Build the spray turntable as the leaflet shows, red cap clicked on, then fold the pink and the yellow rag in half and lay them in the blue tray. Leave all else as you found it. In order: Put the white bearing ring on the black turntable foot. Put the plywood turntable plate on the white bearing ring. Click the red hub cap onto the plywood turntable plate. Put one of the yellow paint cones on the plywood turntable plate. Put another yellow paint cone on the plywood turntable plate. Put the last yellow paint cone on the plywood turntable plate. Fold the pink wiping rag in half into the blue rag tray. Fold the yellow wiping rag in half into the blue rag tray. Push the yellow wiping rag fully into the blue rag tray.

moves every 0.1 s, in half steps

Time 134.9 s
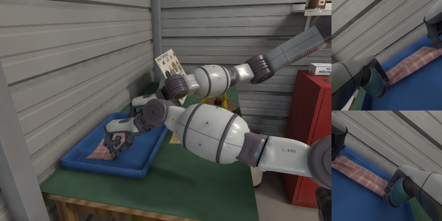C523 R461608478469595508408468523000t521550652i525569654m509556579e607560518 L448608425468594508592533478000t522451651i525429653m509444579e586574352

Rt500488501i498509501m500499511 Lt500511503i499492502m500501511
Rt500487501i498511501m500499511 Lt500512502i499491502m500501511
Rt500490501i499508501 Li499494501
hold
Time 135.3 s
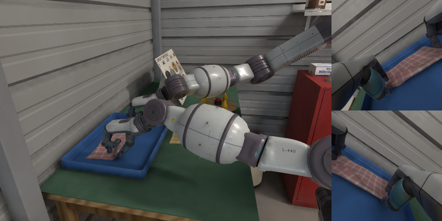C523 R461608478469595508408468523010t521537653i523580655m509554591e607560518 L448608425468595508592533477009t522463653i523420655m509446591e586574352

Rm500500502 Lm499500502
hold
hold
R501496498 L500496500499500497500
R501478498497500494500 L503480499498500492500
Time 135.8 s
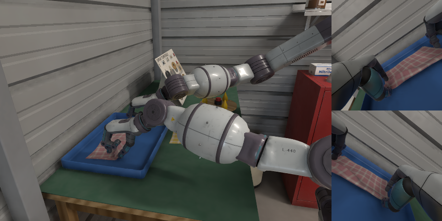C523 R461607478469595508408468523012t521535653i523580655m509554593e607560518 L448607425469595507592532477010t522464653i523420655m508446593e586574352

R505458498496500486500 L505458498496500486500
R518434501495500477500 L519436499496500477500
R538428502493500471500 L536426501495500472500
R560434510494500474500e501472544 L560432512494500474500
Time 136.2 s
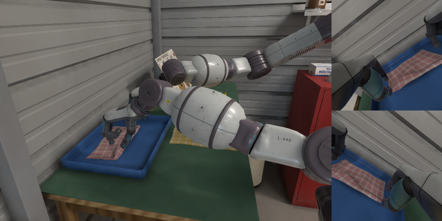C523 R464598477480598505405479524012t521535653i523581655m509554593e604554521 L452598424480598505595521477011t522464653i523420655m508446593e581568351

R582454517495500479500t500498500i500502500e523490558 L580454521494502478500t500502500i500499500e497492485
R596478525497500485500t500494501i499506500e542508564 L595478527497502485500t500505500i500495500
R601490528497502489500t500491501i499509500e555518566 L600488530499500490500t500508500i499492500
R605500528498502492500t500489500i498510500e562520566 L603500529498500492500t500510500i499490500
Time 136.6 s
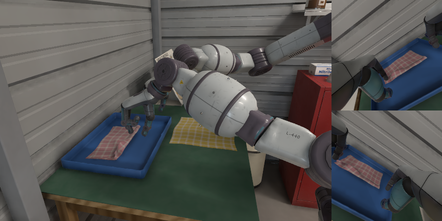C523 R485589482492600501403492525020t521530654i523586655m509554593e613554535 L472589429492600502597508476017t521469653i523415655m508446593e583570347

R605504530499500493500t500490500i499510500e566518563 L602504531498502492500t500511500i498489500
R603502529499500493500e565514561 L602502531498502492500t500509500
R605506530499502490500e565512556 L604506532498502492500t500505500
R605508530499502490500e568510555 L604510532498502492500
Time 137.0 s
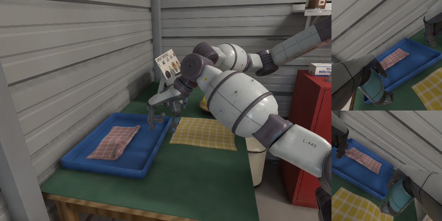C523 R508590487496600501403496525034t521521654i522596655m509554593e628558548 L494590435497600501597503475034t521480653i521405655m508446593e591576344

R603508529498502492500t500499500e571506554 L601508532499502493500
R603520529e576506553 L602516531499500493500
R603526529500500496500 L602526531
R598538529 L599538531
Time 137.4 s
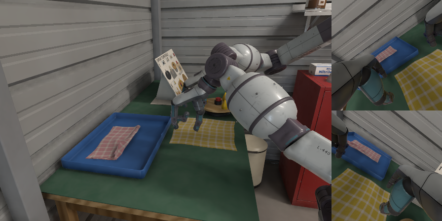C523 R527592493499600500403499526035t521520654i522596655m509554593e644560559 L513592440500600500597500474034t521480653i521404655m508446593e599582343

R589548526 L590548527
R559544516 L559542516500500500500
R527522505500498500500 L528522506
R502472496501498503500 L504472497501500503500
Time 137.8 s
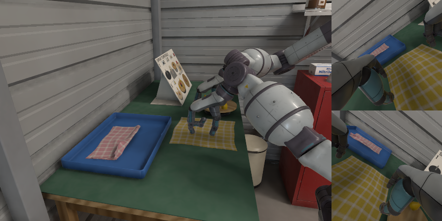C523 R543600497499600500403499525035t521520654i522596655m509554593e657561564 L530600444499600500597501474034t521480653i521404655m508446593e607588343

R489422494501498503500e475474509 L492424493501498503500e468480505
R481396489501498503500e456466506 L482396490501498503500e452470508
R472402485501498503500e444472494 L475400484501498503500e451468507
R452418471e429482475 L455418473501498503500e453466502
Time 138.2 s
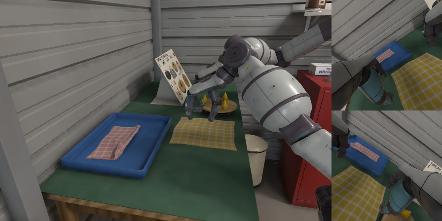C523 R539582495496600501403496524035t521520654i522596655m509554593e650556565 L526581442496600501597504476034t521480653i521404655m508446593e599583344

R433434461502500501500e415486460 L433434461
R416456449 L417458452500500500500
R408478447 L409480446
R406490446 L407492445
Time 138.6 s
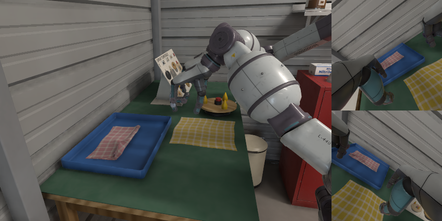C523 R522571485496600501403496524035t521520654i522596655m509554593e631554554 L510572433496600501597504476034t521480653i521404655m508446593e591575341

R407496445 L406494446
R407502445e429490434 L406500446
R408510447e435488435 L408510447
R417530457498500499500e449494438 L418530455499500497500
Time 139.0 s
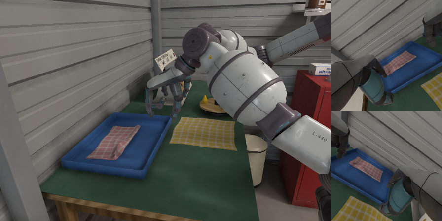C523 R502571474496600501403496524035t521520654i522596655m509554593e614552540 L490571422496600501597504476034t521480653i521404655m508446593e586570338

R429556468497500496500e463502443 L429554468498500495500
R438574489498500492500 L438572489498500492500
R441582509497500489500 L442584507497500489500
R435582519496500486500 L436582517496500486500
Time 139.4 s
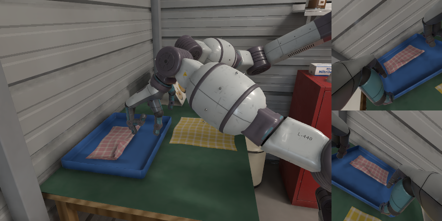C523 R488585470504600500403504524035t521520654i522596655m509554593e607552528 L476585418504600499597496476034t521480653i521404655m508446593e583567343

R429578521494500485500 L429576521497500485500
R426570519494500485500 L426570519497500485500
R424566518497500485500 L426566519495500484500
R426544519498500487500 L429544518496498486500
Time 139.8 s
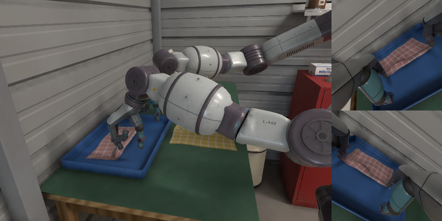C523 R473600474518598496404518523035t521520654i522596655m509554593e596546513 L460600422518598496595482476034t521480653i521404655m508446593e573560359

R430520519497502489500 L432518520497498489500
R456482514499502502500 L454482514499500502500
R487442507505500521500e511500542 L486442508503500520500
R530434512508500527500e547538598 L530432507504500530500
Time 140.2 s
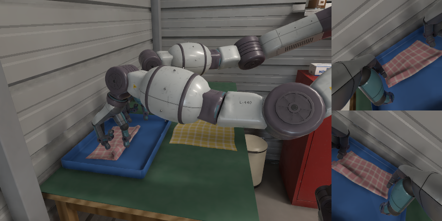C523 R463597476517598495404518523035t521520654i522596655m509554593e590538507 L450598425518598496595481477034t521480653i521404655m508446593e567552367

R567444516507500524500e565552611 L567440516504500525500e547562427
R590468522504502518500e574554607 L590468524503502515500e551558439
R599492527 L597492528502502508500e552554455
R603510529499500502500 L602508531e550552466
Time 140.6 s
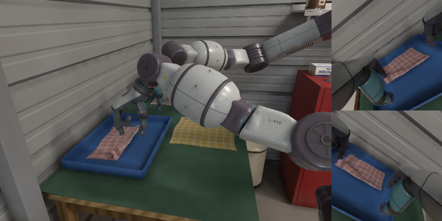C523 R480589480503600499403503525035t521520654i522596655m509554593e605549528 L467589429504600499597496476034t521480653i521404655m508446593e577564354

R605518530 L605516530500500500500e549548472
R606516531501500498500 L606516531500502500500
R607512529500502500500 L606512531500502500500
R607518529 L606516531
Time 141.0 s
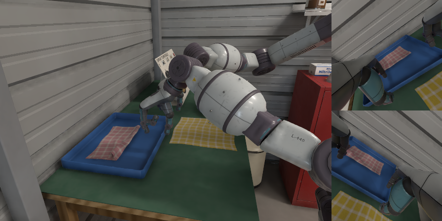C523 R502592486501600500403501525035t521520654i522596655m509554593e622557544 L489592434502600499597498475034t521480653i521404655m508446593e588574348

R607520529e580518562 L605516530500500500500
R605518530501500498500e580510562 L605516530
R606516531500500500500e584508559 L606518531500502500500
R603516529e585504553 L602516531
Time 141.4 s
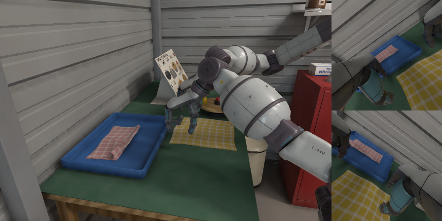C523 R524595491500600500403500525035t521520654i522596655m509554593e640560556 L511595440500600500597500475034t521480653i521404655m508446593e598582345

R598514526e579500548 L597514528
R582512522501502498500e566496538 L581510524500500500500
R561514517501502498500 L561512517
R535506510 L537506511
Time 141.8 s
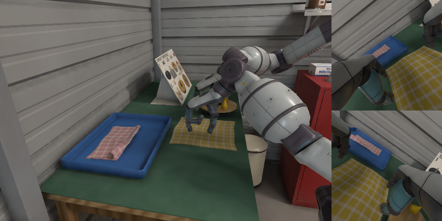C523 R542597496499600500403499526035t521520654i522596655m509554593e655560565 L528597445499600500597501474034t521480653i521404655m508446593e606587344

R515506506
hold
hold
R500500500
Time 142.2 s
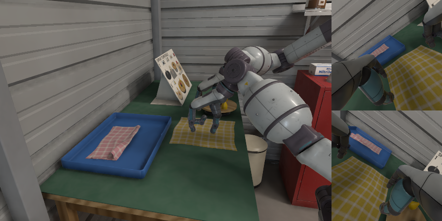C523 R544598496500600500403500526035t521520654i522596655m509554593e656559565 L530598445500600500597500474034t521480653i521404655m508446593e607588345

hold
L502498501
L502498501
hold
